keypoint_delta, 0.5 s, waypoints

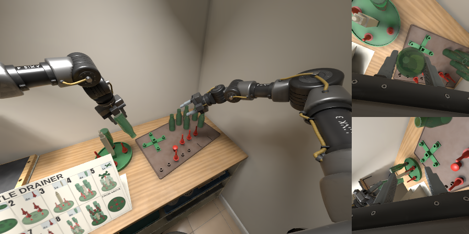R 56 425 565, -79 59 15, 59 81 -9, 56. L -287 405 466, 3 97 25, 70 -21 69, 49. Base. Head -9 40. Camera 711, 0 65 76, 100 0 0

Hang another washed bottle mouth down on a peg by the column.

R471512525565575557610525569 L497553479411490521419463537 B500500500
